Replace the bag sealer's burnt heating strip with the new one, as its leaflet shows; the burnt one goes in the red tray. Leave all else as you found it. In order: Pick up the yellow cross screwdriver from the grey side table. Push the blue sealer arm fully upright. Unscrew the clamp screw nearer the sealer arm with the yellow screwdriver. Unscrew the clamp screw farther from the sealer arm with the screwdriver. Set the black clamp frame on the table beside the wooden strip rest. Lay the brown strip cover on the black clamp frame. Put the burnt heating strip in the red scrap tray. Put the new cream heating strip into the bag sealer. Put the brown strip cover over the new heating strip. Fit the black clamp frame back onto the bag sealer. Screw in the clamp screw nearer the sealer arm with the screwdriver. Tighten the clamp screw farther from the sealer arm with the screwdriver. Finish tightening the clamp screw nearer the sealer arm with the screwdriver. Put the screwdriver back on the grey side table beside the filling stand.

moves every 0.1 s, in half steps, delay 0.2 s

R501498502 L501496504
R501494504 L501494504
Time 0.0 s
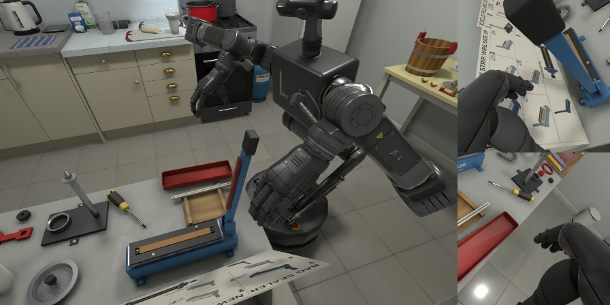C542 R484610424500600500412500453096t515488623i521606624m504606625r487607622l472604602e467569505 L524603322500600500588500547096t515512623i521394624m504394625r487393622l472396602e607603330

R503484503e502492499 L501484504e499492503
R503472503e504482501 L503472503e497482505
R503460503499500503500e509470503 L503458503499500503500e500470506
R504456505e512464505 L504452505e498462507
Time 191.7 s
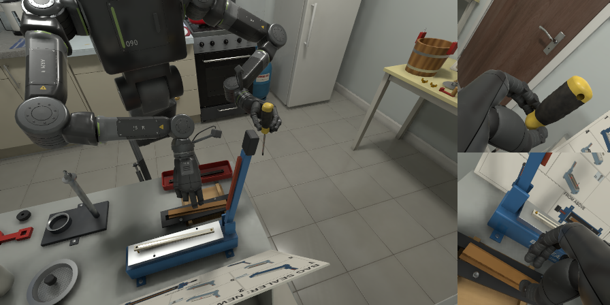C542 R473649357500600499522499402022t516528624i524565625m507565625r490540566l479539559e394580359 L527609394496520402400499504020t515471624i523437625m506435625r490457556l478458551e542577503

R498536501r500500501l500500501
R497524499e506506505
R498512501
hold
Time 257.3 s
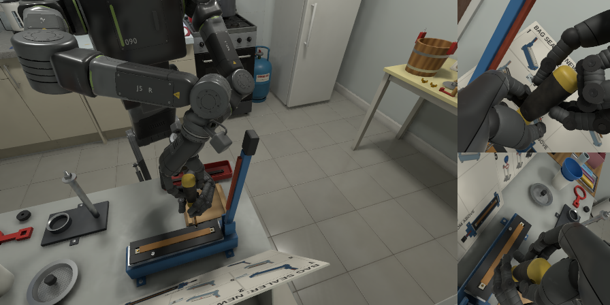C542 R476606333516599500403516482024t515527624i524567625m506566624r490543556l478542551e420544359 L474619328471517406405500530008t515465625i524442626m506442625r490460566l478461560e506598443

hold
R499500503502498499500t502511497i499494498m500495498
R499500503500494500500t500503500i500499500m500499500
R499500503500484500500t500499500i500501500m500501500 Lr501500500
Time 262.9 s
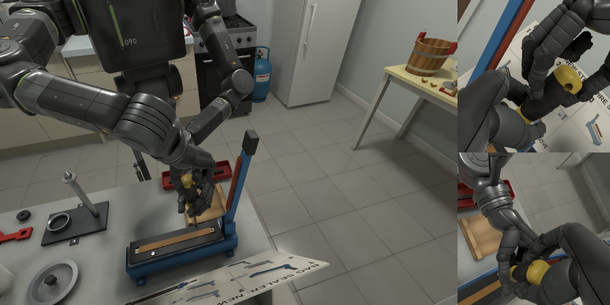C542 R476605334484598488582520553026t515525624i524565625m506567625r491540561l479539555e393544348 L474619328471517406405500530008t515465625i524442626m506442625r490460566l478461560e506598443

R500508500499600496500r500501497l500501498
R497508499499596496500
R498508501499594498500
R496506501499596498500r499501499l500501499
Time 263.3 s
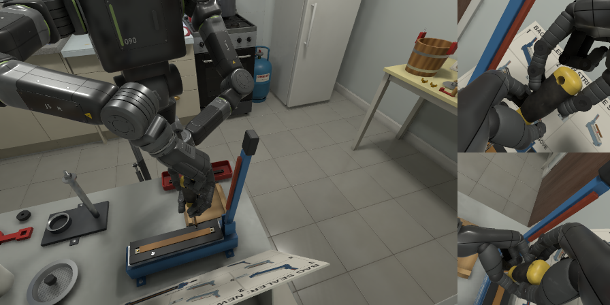C542 R476605333482598500598517487026t515525624i524565625m506566625r491540558l479540552e386537346 L474619328471517406404500530008t515465625i524442626m506442625r490460566l478461560e505598443

R496506501497598499500
R496508499497606499500
R496506501497614499500r500501499l500501499e547494508
R496506501499622498500
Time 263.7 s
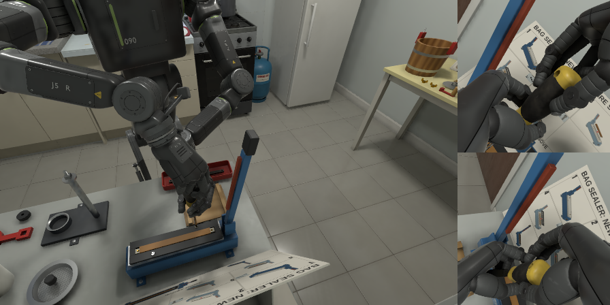C542 R476605333487599509575516435026t515525624i524565625m506566625r490541557l479541552e389533347 L474619328471517406405500530008t515465625i524442626m506442625r490460566l478461560e505598443

R494506502498626501500e572502517
R495506504500628500500r500502499
R495506506497628499500
R495506506497626499500e574522527
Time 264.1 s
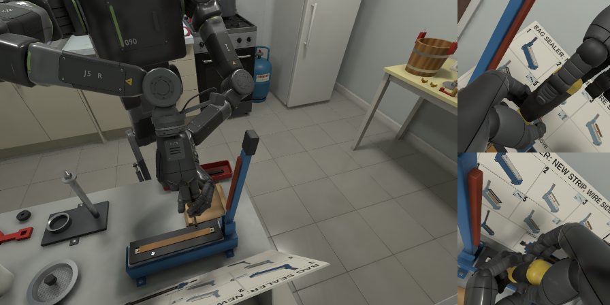C542 R476605333499599515502515401026t515525624i524565625m506567625r490542556l478541551e401533350 L474619328471517406404500530008t515465625i524442626m506442625r490460566l478461560e506598443

R495506506500626500500 Lr501500500
R496506508500628500500
R496506508499628498500
R499506509499604498500e551526528 Lr500501500
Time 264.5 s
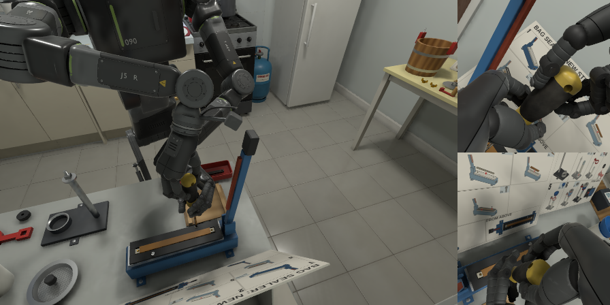C542 R476605333514599507419516443026t515525624i524565625m506567625r490543555l478542551e414538355 L474619328471517406405500530008t515465625i524442626m506442625r490459566l478461560e506598443

R498506507500558500500
hold
hold
hold
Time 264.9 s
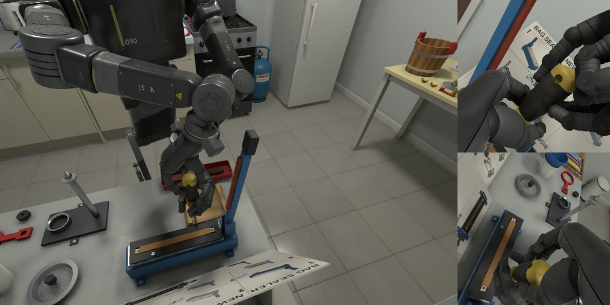C542 R476605333516599499402516487026t515525624i524565625m506566625r490543555l478542551e420541359 L474619328471517406405500530008t515465625i524442626m506442625r490460566l478461560e506598443

R499504503 Lt500504500i500496500m500496500
R499500503 L501498502t500510500i500490500m500490500
R499496503502500499500 L501498504i500490500m500490500r499500500
R499492503 L502496508r499499500
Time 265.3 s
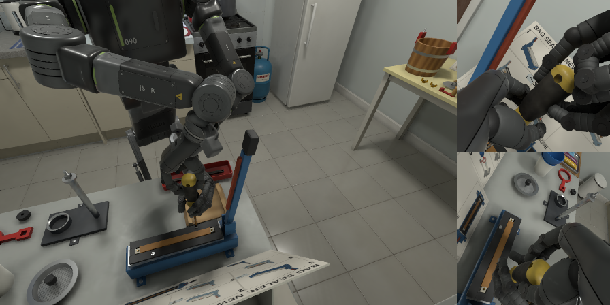C542 R476605333516599499402516487026t515525624i524565626m506567625r490543555l478542551e420541359 L474619328471517406405500530016t515469625i523438626m506438625r490460566l478461560e506598443

R498490501502500499500 L505492515502500499500
R497488499502498499500 L507490521504500499500
R497490499 L508490525504500499500
R497494499502500499500 L507490523
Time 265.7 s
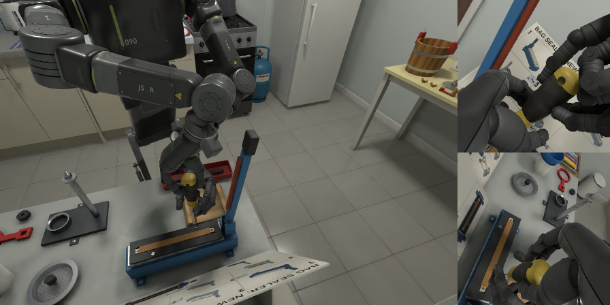C542 R476604333516599501402516487026t515525624i524565626m506567625r490543555l478542551e420540359 L475618330471518406405500530029t515475625i524431626m506431625r490460566l478461560e508598445

R497496499 L508492518502500499500
R497498499502500499500 L504494513
L502496506
hold
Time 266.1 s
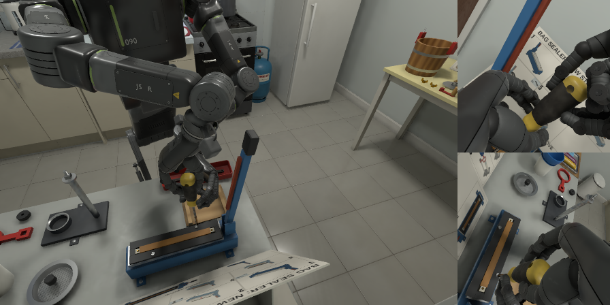C542 R476604333517599502402517487026t515525624i524565626m506567625r490543555l478542551e420540359 L477617333471520406404500530029t515475625i524431626m506431625r490460566l478461560e511598447

hold
L499498503502500499500t500493500i500506500m500505500
hold
L499498503500500500500i500507500m500505500
L501498502497500499500t500497499i500502499m500502499
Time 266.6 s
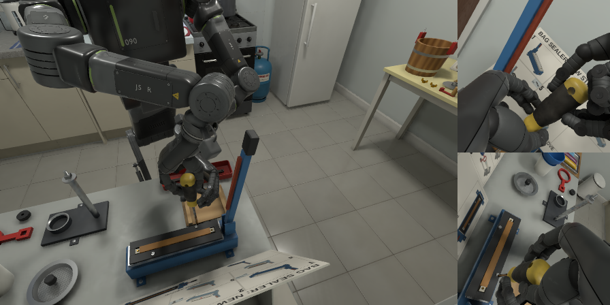C542 R476604332517599502402517487026t515525624i524565626m506567625r490543555l478542551e420540359 L477617334471521407405500530024t515472625i524434626m506433626r490460566l478461560e511598448

Lt501490497i499504498m500504498r500500499l501500499
L498498501500500500500t502483495i499507497m500507497r500500497l501500497
Lt502479494i499509498m500508497
Lt502481494i499509498r500500497l501500497
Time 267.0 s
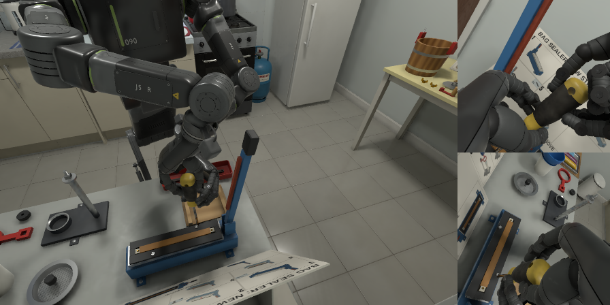C542 R476604332517599502402517487026t515525624i524565626m506567625r490543555l478542551e420540359 L477617334471520406405500530022t515472625i523436625m506434625r490460566l479461560e511598448

Lm499509497r500500497l501500497
hold
Lr500500497l500500498
Lr500499497l500500498
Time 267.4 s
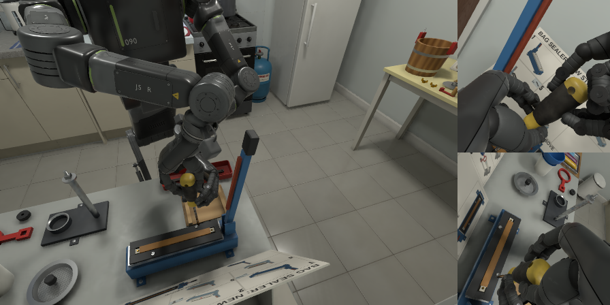C542 R476604332517599502402517487026t515525624i524565626m506567625r490543555l478542551e420540359 L477617333471520407404500530020t515470624i524437626m506435625r490460561l479461555e511598447

hold
Rt501510498i499494498m500495498 Lr500499497l500499498
Rt501500500i500499500m500499500
Rt500499500i500501500m500501500
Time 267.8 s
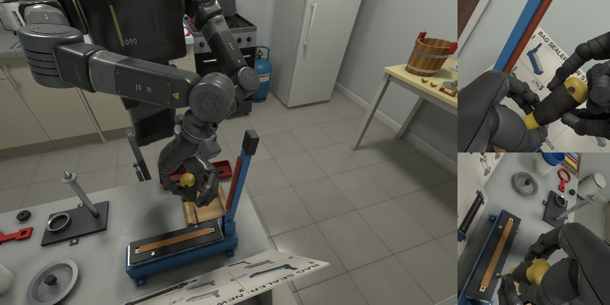C542 R476604332517599502402517487026t515525624i524566626m506567625r490543555l478542551e420540359 L477617333471520406404500530020t515470624i524437626m506435625r490459558l478460553e511598447

Rt500499500i500502500m500502500 Lt501482494i499509497r500499499l500499499
R498492501t500499500i500503500m500503500
R499486503t500498500i500503500m500503500
R499478503500476500500t500492500i500509500m500508500r500498504l500499503 L499494503r500498499l500499499
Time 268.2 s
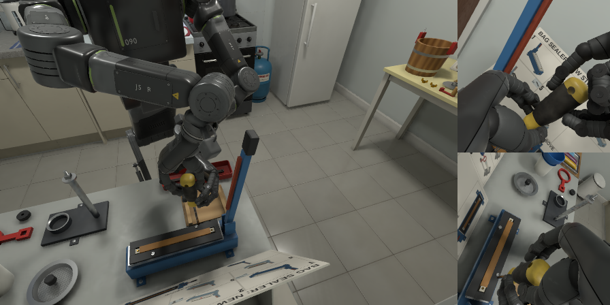C542 R476604332517599502402517487031t516523625i524568626m506569626r490543555l478542551e420540359 L477617333471520406404500530020t514470624i524437625m506435625r490458556l478459551e511598447

R499472503500432500500t499490500i500512500m500510500 L499490503
R498468501500396500500t499493500r500498507l501498506 L499484503
R498466501502380499500r500500504l500499504e437454472 L498480501
R487472492502380499500i500501500r500500504l500500502e423460470 L487480492500504500500
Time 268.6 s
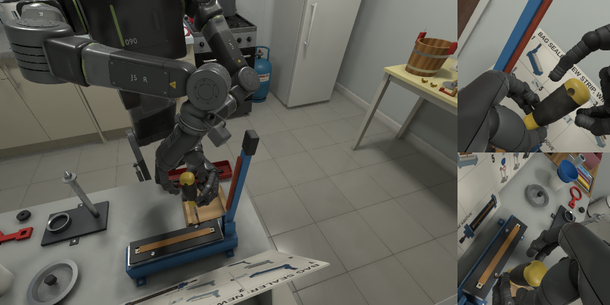C542 R476599332515599509415517450050t515514625i524579626m506579626r490541560l478540554e414536355 L477616334471520407404500530020t514471624i524437625m506435625r490457556l478458551e511598448

R467480477500380500500l500500502e399466467 L467484477499510498500
R451494465500382500500r500500502e383484468 L451492463499516498500
R444496457500380500500r500500502e370492474 L442496457500520500500
R443502459500384500500l501500501e375506483 L442502457500520500500
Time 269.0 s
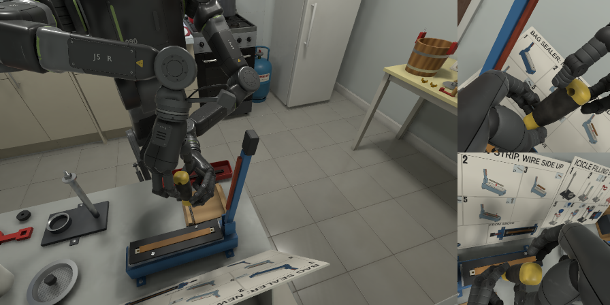C542 R470595329503598517480517404052t515513625i524581626m506580626r490541564l478539558e395529349 L471613329466520408406501535020t514471624i524437625m506435625r490456556l478458551e509596444

R446498462500388500500r500499501l501500501e390506491 L448498460499518498500
R452500467502394499500r500499501e410504499 L451500465499518498500
R456500468502402499500l500500501 L456498468500516500500t503482495
R459500469499408498500 L459500471500514500500
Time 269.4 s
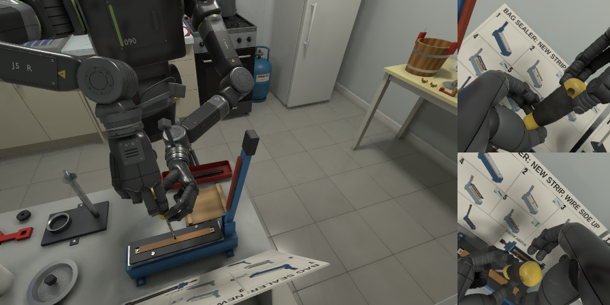C542 R459596320490598515553518417052t515513625i524580626m506580626r490540566l479539559e374529346 L460614321454520414412501547020t514471624i524437625m506435625r490456556l478458551e504594436

R465498475499410498500 L464496473500512500500e476482472
R472498484500410500500 L475498481500510500500
R482498489500408500500 L483496486500508500500
R491500497500402500500e522522497 L491498497
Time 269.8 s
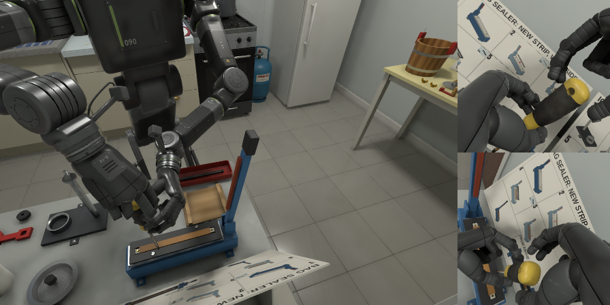C542 R451596314483598505594518472052t515513625i524580626m506580626r490540566l479539560e365534347 L452614314446521418417501555020t515471624i524437625m506435625r490456556l478458551e499591431

R497498503500398500500e541518496 L496496501
R500496506500392500500
R500498506500384500500
R500498506500382500500e590514501
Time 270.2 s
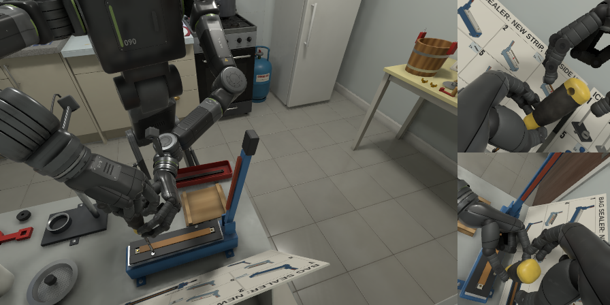C542 R450596313483598495593518532052t515513625i524580626m506580626r490540566l479539560e372538346 L451614314445521419417501556020t515471624i524437625m506435625r490456556l478458551e498591430

R497498505500380500500
R497496505500378500500
R497498505498378501500
R497498505498392501500e588490518
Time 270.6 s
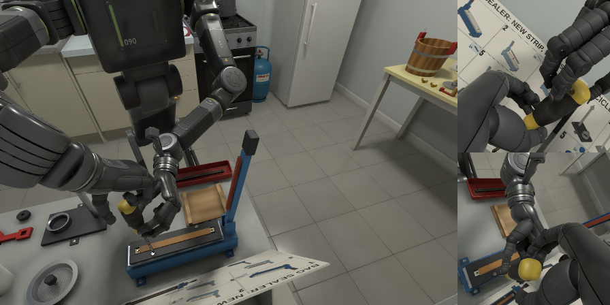C542 R450596313494599485541517590052t515513625i524580626m506580626r490540566l479539560e390541347 L451614314445521419418501557020t515471624i524437625m506435625r490456556l478458551e498591430

R497496503499418503500
R497496503499448503500
R499496503
hold
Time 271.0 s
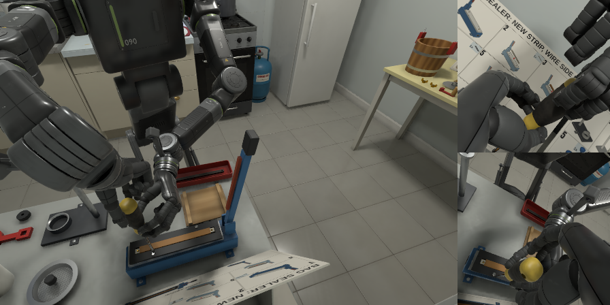C542 R450596313504599484483517597052t515513625i524580626m506580626r490540566l479539560e402539350 L451614314445521419417501556020t515471624i524437625m506435625r490456556l478458551e498591430

hold
hold
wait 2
R502498506 L503496503
R502498506500498500500
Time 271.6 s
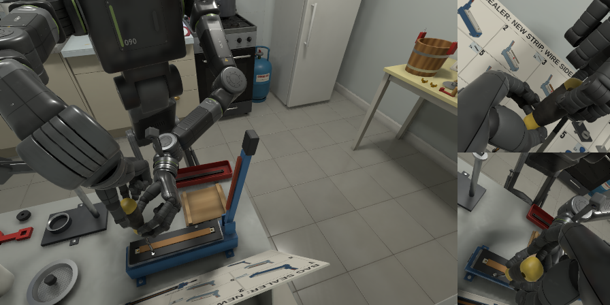C542 R450596313504599483481517597052t515513625i524580626m506580626r490540566l479539560e403539350 L451614314445521419417501556020t515471624i524437625m506435625r490456556l478458551e498591430

hold
L501498504
hold
hold
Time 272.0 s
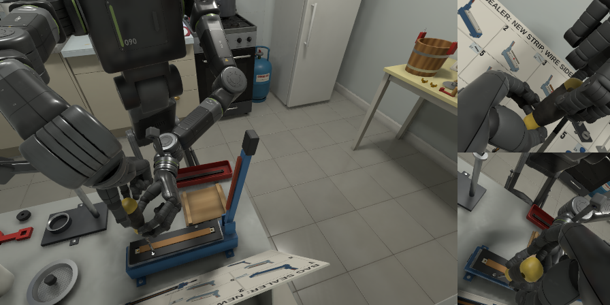C542 R450596313504599483480517596052t515513625i524580626m506580626r490540566l479539560e403539350 L451614314445521419417501556020t515471624i524437625m506435625r490456556l478458551e498591430

R499500504 L499500503503500501500
R499504504498502501500 L499504503504500505500
R497506505 L498506501504500505500
R497504503 L498508501504500505500
hold
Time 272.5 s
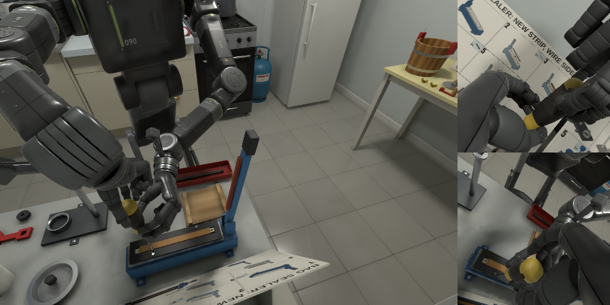C542 R450597313503598483481518597052t515513625i524580626m506580626r490540566l479539560e402540350 L451616314444521420417498556020t515471624i524437625m506435625r490456556l478458551e498591430

hold
hold
R499500504 L501498504
R499502504 L501500504
R499504504 L501502504t504481494m500509496
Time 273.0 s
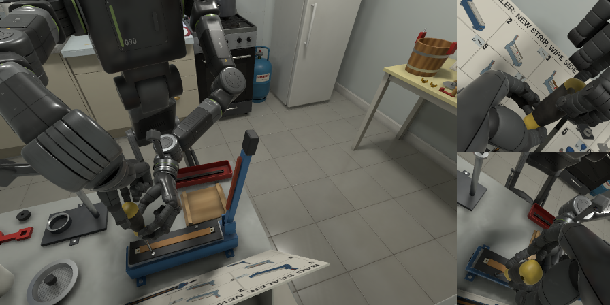C542 R450598313503598483481518597052t515513625i524580626m506580626r490540566l479539560e402540350 L451616314444521420418497556020t515471624i524437625m506435625r490456556l478458551e498591430

R501502504 L499504503
R501502504 L499504503
R501502504
R499502504
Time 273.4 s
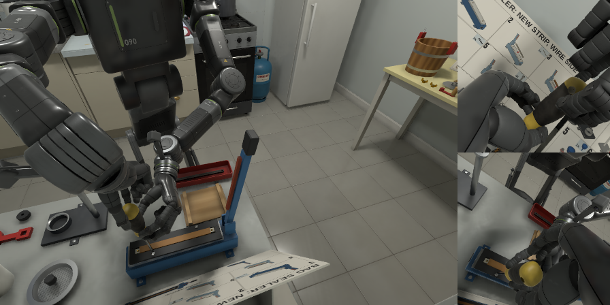C542 R450599313503598483481518597052t515513625i524580626m506580626r490540566l479539560e402541350 L450617314444521420418497557020t516471624i524437625m506435625r490456556l478458551e497592430

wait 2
Lt501481494
hold
R501496504
R501494504 L501498504
R501492504 L501496504
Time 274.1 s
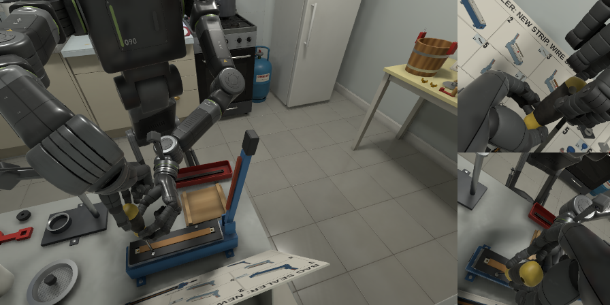C542 R450599313503598483481518597052t515513625i524580626m506580626r490540566l479539560e402541350 L450617314444521420418497557020t516471624i524437625m507435625r490456556l478458551e497592430

R499490504 L501492504
R499490504 L501490502
R499490504 L501490502
hold
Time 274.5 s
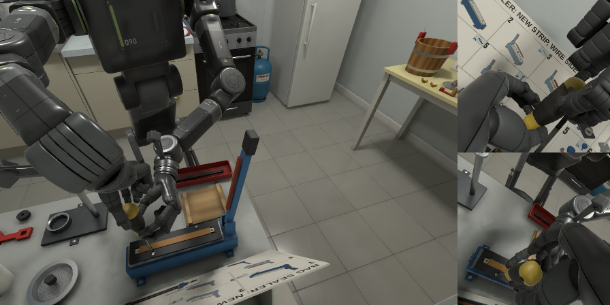C542 R450598313503598483481518597052t515513625i524580626m506580626r490540566l479539560e402540350 L451617314444521420418497556020t515471624i524437625m506435625r490456556l478458551e497592430

hold
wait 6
L501496502
L500496500
L497496499
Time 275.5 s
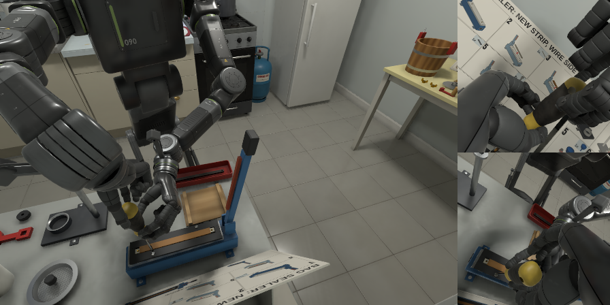C542 R450598313503598483481518597052t515513625i524580626m506580626r490540566l479539560e402540350 L451616314444521420418497556020t515471624i524437625m506435625r490456556l478458551e497591430

L497496499
hold
hold
hold
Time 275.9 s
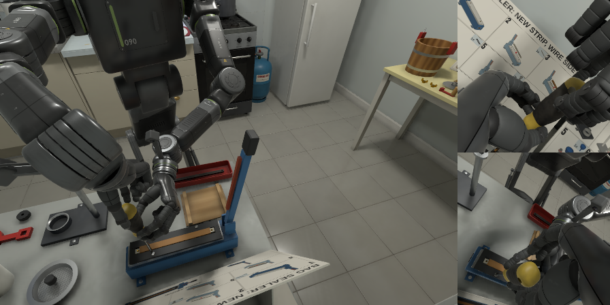C542 R450598313503598483481518597052t515513625i524580626m506580626r490540566l479539560e402540350 L450616313444521420418497557020t515471624i524437625m506435625r490456556l478458551e497591430

R501498504
R501500504 L501500504
R499502504 L501502502
R499502504 L501504502
R499502504 L501502502
R501502504 L501504504
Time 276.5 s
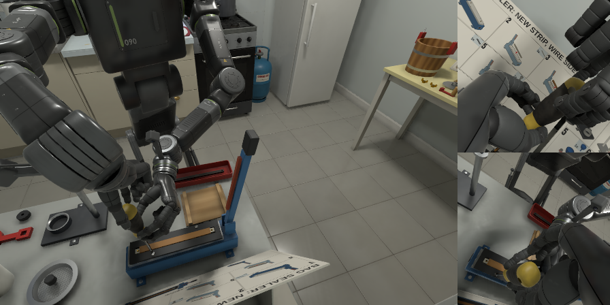C542 R450598313503598483481518597052t515513625i524580626m506580626r490540566l479539560e402540350 L450617313444521420418497557020t515471624i524437625m506435625r490456556l478458551e496591430

R501502504
L501500504
R499500504
hold
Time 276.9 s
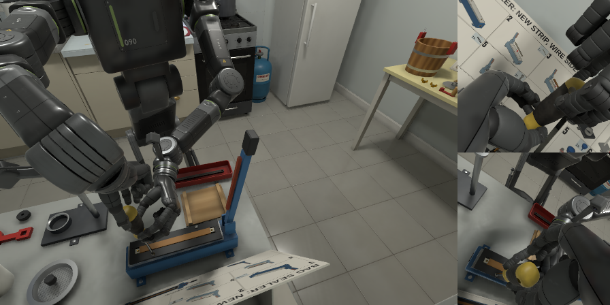C542 R450599313503598483481518597052t515513625i524580626m506580626r490540566l479539560e402541350 L450618313444521420418497557020t515471624i524437625m506435625r490456556l478458551e496592430

hold
hold
R500506500t500505500i500494500m500495500
R497516499502500499500
R497522499504500499500t500505500i500494500m500495500
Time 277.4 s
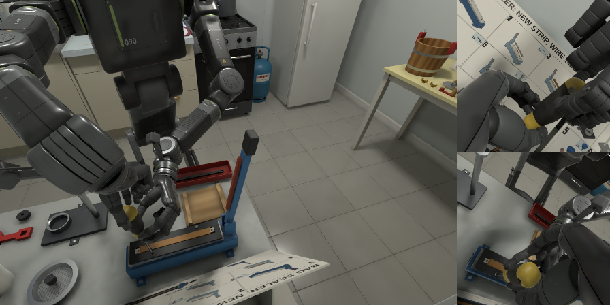C542 R450600313503598483481518597050t515514625i524579626m506579626r490540566l479539560e403541350 L450618313444521420418497557020t515471624i524437625m507435625r490456556l478458551e496592430

R497520499504500499500t500505500i500493500m500494500
R500512500t500504500i500493500m500494500
R501504502500502500500t500504500i500493500m500494500
Rt500505500i500493500m500494500
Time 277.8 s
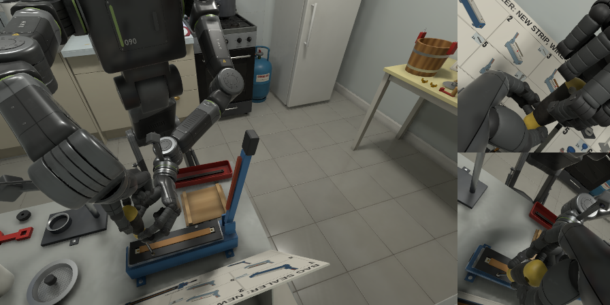C542 R449604312504599485481515597037t515520625i524571626m506572626r490540566l479539560e406544352 L450618313444521420418497556020t515471624i524437625m507435625r490456556l478458551e496592430

Rt500505500i499498500m500494500
R499496504500498500500t500505500i499499499m500494500
Rt500503499i499494499m500498499 L501498504
Rt500508498i499491498m500496498r500500498l500500499
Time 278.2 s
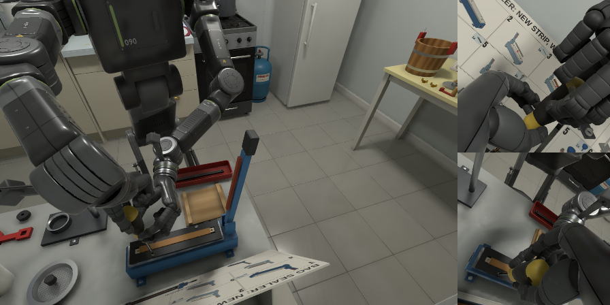C542 R450604312504599485481515597028t515524625i524568626m506566626r490540566l479539560e406544352 L450618313444521420418497556020t516470624i524437625m507435625r490456556l478458551e496592430

Rt501511497i499490498m500495497r500500497l501500497 Lt501482494m500508497
Ri499492498
Rr500500497l501500497
Ri499492498r500500497l500500498
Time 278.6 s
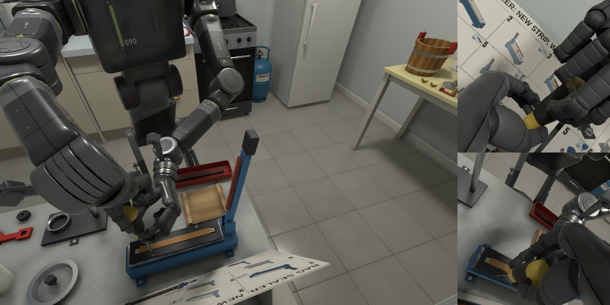C542 R450604312504599485481515597026t515525624i524566626m506565625r490540564l479539558e406544352 L450618313444521420418497556020t516470624i524437625m507435625r490456556l478458551e496592430

Rl500500498
Rt500511497r500500497l500500498 Lt500486496i499507498m499506498
Rm500495498l500501498 Lt500495499i500502499m500502499
Rt500512497r500501497l500501498 L501498502t500501500i500499500m500499500
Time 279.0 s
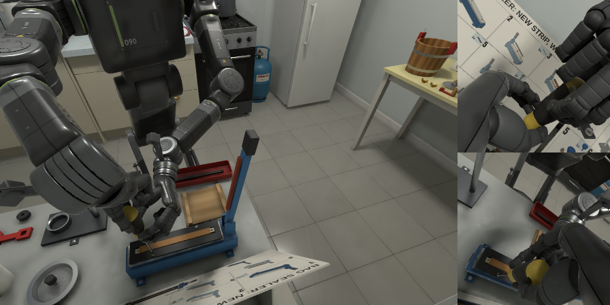C542 R450604312504599486481515597026t515525624i524566626m506566625r491540560l479539555e406544352 L450618313444521420418497556020t516470624i524437625m507435625r490456556l478458551e496592430

Ri499491497l500501498 L498500501t500501500i500499500m500499500
R500496506498500501500l500501498 L496500499498500501500t500502500i500498500m500498500
R503496510496500501500t501513497m499494498r499501498 L492502496496500499500
R504498511494500502500t502513497i498492498l500501499 L489502493i500498500
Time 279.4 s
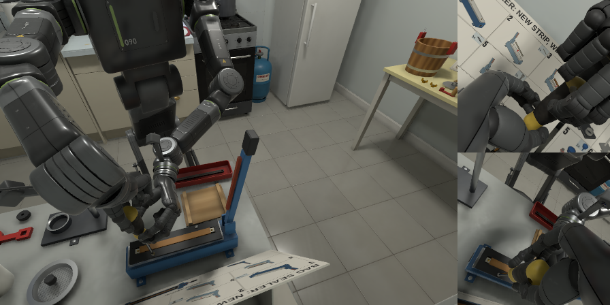C542 R450604312504599485481515597025t514525624i525565625m507565625r491541557l479541552e406544352 L450618312444521420417497556024t516473625i524434625m507433625r490456556l478458551e495592430

R504498513494500502500 L486502490496500499500t499501500m500501500r500501502l500501501e477494486
R502498512494500502500t503514497r500502499 L489502491494500500500m499501500r500502506l500501504e478490484
R503498510 L491500492r500502504l501502507e483488485
R504498507496500501500i499491498 L494500495497500499500i499500500r500502506e489490487
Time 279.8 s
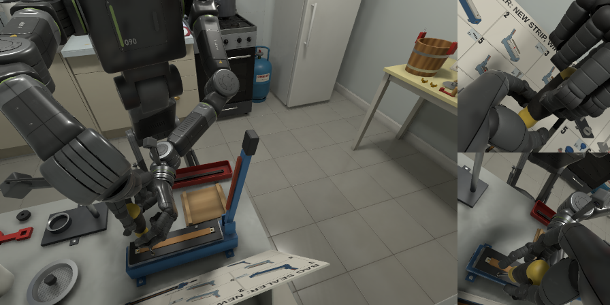C542 R450604314502598482481518596025t514525624i524565626m506565625r490542556l478542551e402544350 L448619310444518419418499557026t515474625i524433625m507433625r490458558l478459552e491591428

Rt502515497 Lr500501505l501500502
Lr500501505l500500502
Lr500500502
Lr500500501
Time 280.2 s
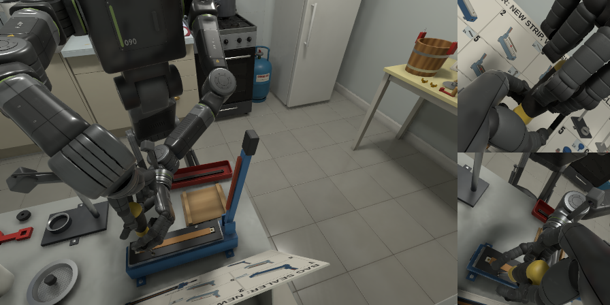C542 R451604314502598480480520596025t515525624i525565626m506565625r490543556l478542551e402543350 L447620309444518419418500557026t515474625i523433625m506433625r490460565l478460558e490590426

R499498504
Ll501501501
hold
R501500504499526498500t502519495i498489497m500492497 Lt500494500i500505500m500505500
R503506503497572499500t502520494i498488496e463504489
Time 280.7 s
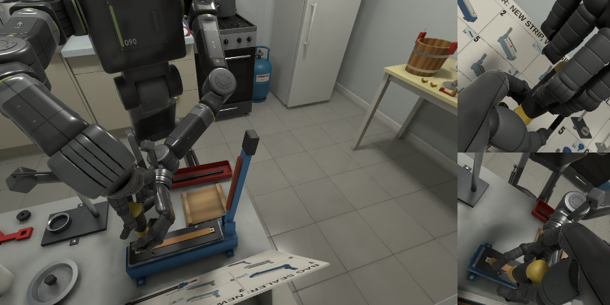C542 R451604314502598480480520596025t515525624i525565626m506565625r490543556l478542551e402543350 L447620309444518419418500557026t515474625i523433625m506433625r490460566l479461559e490590426

R501508502497608499500t503521494i498487496m500490496 Li500505500m500505500
R500506500497622497500t503522494 Lt500495500i500505500m500505500
R500506500499628496500e401502485 Lt500497499i500502499m500501499
R502504499499626496500 Lt501490497i500505498m500504498r500500498l500500498
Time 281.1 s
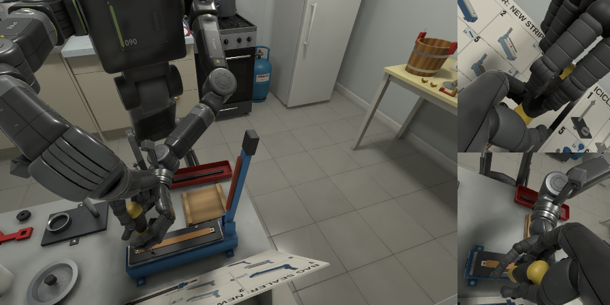C542 R451605315492598480530521593024t514525624i525564625m506565625r490543556l478542551e390544347 L447620309444518419418500557015t515468625i523438626m506438625r490460566l479461559e490590426

R502504499497624497500 Lt500498500i500501500m500501500r499500500l500500501
R503504501497616497500e421484502 Lt500493498i500504499m500504499r500500499l500500499
R501504502497610497500t505522494m500491497 Lt501489496i499506498m500506498r500500497l500500498
R498504501497604497500 Lt499503501i500498501m500498501r500500501l500500501
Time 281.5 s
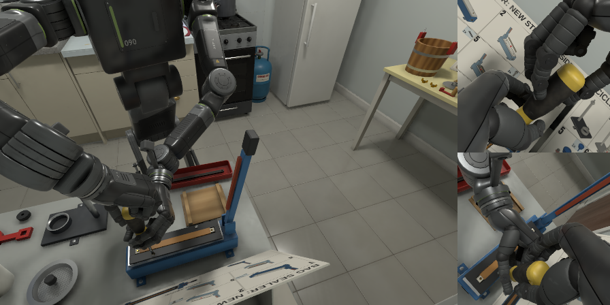C542 R451605314481598491590521538024t513525624i525563625m506564625r490543556l478542551e373542346 L447620309444518419418500557005t516462623i523442625m506442624r490460565l479461559e490590426

R498504501497598497500e471470503 Lt500500501i500499501m500499501r500500501l500500501
R498504501497594499500 Lt500497499i500500501m499500500r500499498l500499498
R499504503499592498500 Lt500504501i500499501m500499501r500500501l500500501
R497504503499594498500 Lt500505501
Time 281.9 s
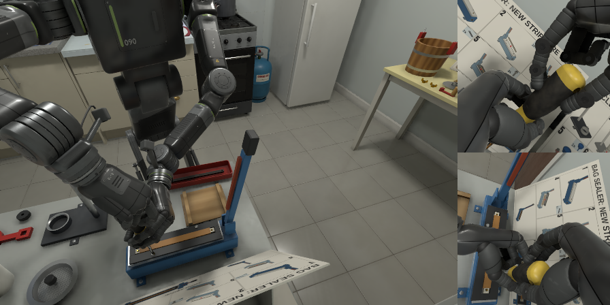C542 R451605314482598504591518463024t513525624i525563625m507565625r490543556l478542551e366536346 L447619309444518419418500557003t515461623i523443625m506443624r490460564l478461558e490590426

R497504503497600499500t507522494 Lt500506502r500500502l500500502
R497504503498606501500 Lt500503501r500500501
R497504503498612501500 Ll501500500
R496504501498618501500 Lt500499500
